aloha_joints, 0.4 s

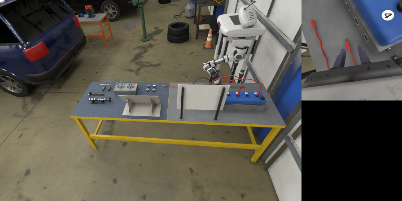R joints 100 63 -74 113 -77 97 -60, 588 -205 121, 18 57 -80, 96 -28 1, 38. Torso joints 640. Base. Camera 2075 -694 1356, -70 -16 -69, -13 99 -10
[1.754, 1.094, -1.287, 1.979, -1.339, 1.700, -1.047, 0.35, 0.640, 0.000, 0.000, 0.000]

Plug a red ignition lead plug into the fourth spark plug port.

[1.737, 1.057, -1.391, 2.022, -1.383, 1.726, -1.136, 0.35, 0.639, 0.000, 0.000, 0.000]
